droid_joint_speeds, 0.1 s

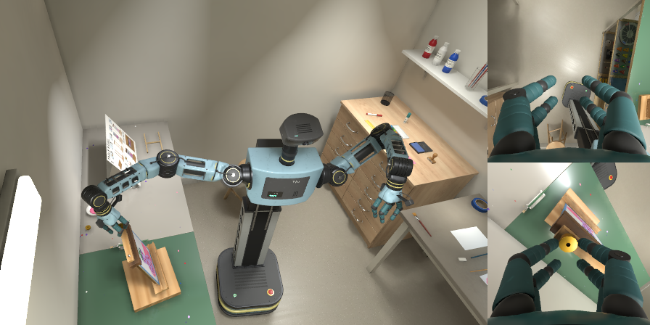R joints 53 107 -58 55 108 -102 -109, 212 -706 412, -1 21 -98, 49 86 18, 26, tips 18 -21 130, 19 21 130, -19 20 130, -19 -20 130. L joints 32 131 3 119 -46 86 -50, 339 335 612, 31 0 -95, 26 -96 9, 36, tips 19 26 131, 19 -26 131, -19 -26 131, -19 26 131. Torso joints 855. Base. Camera 998 -429 1589, -69 18 -70, 13 98 12

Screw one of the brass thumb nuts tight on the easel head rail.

[0.00, -0.01, 0.01, -0.01, 0.00, 0.00, 0.00, 0.78, 0.000, -0.052, 0.001, 0.000, 0.043, 0.003, 0.000, -0.011, 0.002, 0.000, 0.011, 0.002, -0.01, 0.00, 0.01, 0.00, 0.00, 0.00, 0.00, 0.68, 0.000, 0.000, 0.000, 0.000, 0.000, 0.000, 0.000, 0.000, 0.000, 0.000, 0.000, 0.000, 0.000, 0.000, 0.000, 0.00]
